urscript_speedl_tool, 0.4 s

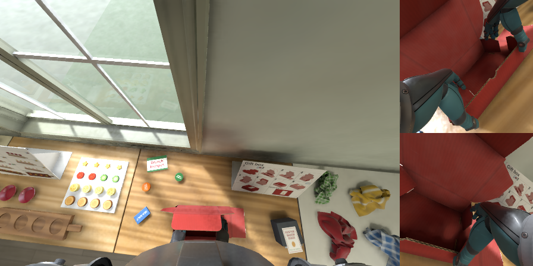R 98 893 -245, -2 100 2, 24 -2 97, 96, tips 14 -5 123, 22 127 113, 3 111 120, -12 111 119. L -103 899 -264, -3 100 -5, -32 -5 -94, 51, tips 15 -2 124, 15 -92 125, 6 -43 74, -10 -40 66. Base. Head 0 69. Camera 962, 0 93 36, 100 0 0

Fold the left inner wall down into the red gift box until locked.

speedl(in_tool([0.000, 0.000, -0.002, 0.00, 0.00, 0.00]), a=5) # right
rq_move(10) # right
set_thumb([-0.001, 0.003, 0.000]) # right
set_index([0.000, -0.003, 0.001]) # right
set_middle([0.000, -0.003, 0.000]) # right
set_ring([0.000, 0.000, 0.000]) # right
speedl(in_tool([0.000, 0.000, 0.000, 0.00, 0.00, 0.00]), a=5) # left
rq_move(120) # left
set_thumb([0.000, 0.000, 0.000]) # left
set_index([0.000, 0.000, 0.000]) # left
set_middle([0.000, 0.000, 0.000]) # left
set_ring([0.000, 0.000, 0.000]) # left
set_base([0.000, 0.000, 0.000])
set_head([0.00, 0.00])
